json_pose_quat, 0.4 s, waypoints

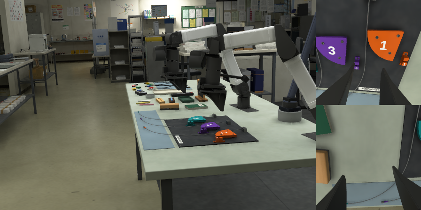R 398 -297 125, 2 -1 -100, 2 100 0, 75. L 376 85 112, 10 -3 -99, 27 96 0, 43. Camera 1004 1372 437, -27 -94 -21, -96 29 -4
{"right": {"position": [0.398, -0.297, 0.125], "rotation": [0.011, 0.008, 1.000, -0.002], "gripper": 0.075}, "left": {"position": [0.376, 0.085, 0.112], "rotation": [0.050, 0.137, 0.989, -0.009], "gripper": 0.043}}

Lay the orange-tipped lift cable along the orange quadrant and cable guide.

{"left": {"position": [0.493, 0.057, 0.048], "rotation": [0.115, 0.242, 0.963, -0.023], "gripper": 0.036}}
